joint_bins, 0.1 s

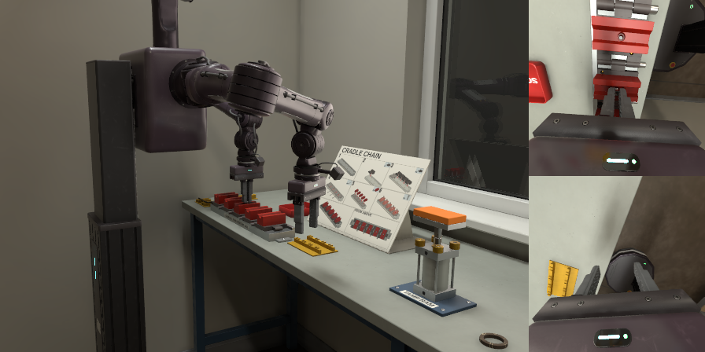R joints 102 98 -118 131 -79 -12 7, 283 -370 130, 0 0 -100, -90 -43 0, 59. L joints 89 41 -112 115 -70 -10 -108, 381 148 87, 0 0 -100, -100 2 0, 8. Torso joints 783. Base. Camera -405 -1378 471, 48 86 -17, 87 -49 0

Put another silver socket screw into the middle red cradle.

128 128 128 128 128 128 128 138 127 127 127 127 129 127 127 1 128 128 128 128
